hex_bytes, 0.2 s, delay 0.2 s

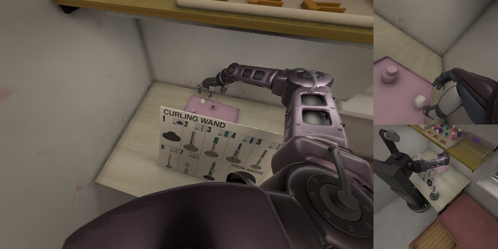R 102 520 496, -10 99 -3, -85 -8 53, 45, tips 13 10 104, 20 68 105, 5 69 105, -9 34 55, -18 32 50. Base. Camera 1359, 0 87 50, 100 0 0

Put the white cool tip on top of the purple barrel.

80481181E8238438746E4800800800800800800800800800800800800800800800800800800
